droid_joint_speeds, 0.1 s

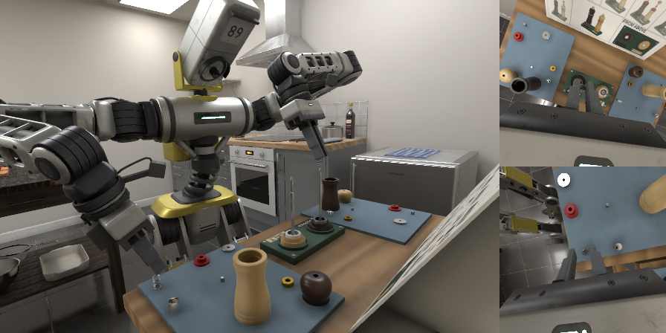R joints 103 76 -112 113 -68 68 -67, 369 -266 57, -4 42 -91, 99 12 1, 25. L joints 119 32 -100 121 -90 89 103, 407 105 196, 40 12 -91, 28 -96 0, 11. Torso joints 382. Base. Camera 792 -356 284, -81 56 -19, 58 81 -5

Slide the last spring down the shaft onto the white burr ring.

[-0.10, -0.05, -0.03, -0.02, -0.05, -0.12, -0.01, 0.77, -0.03, 0.02, -0.03, 0.03, -0.05, -0.02, 0.02, 0.93, -0.001, 0.000, 0.000, 0.00]
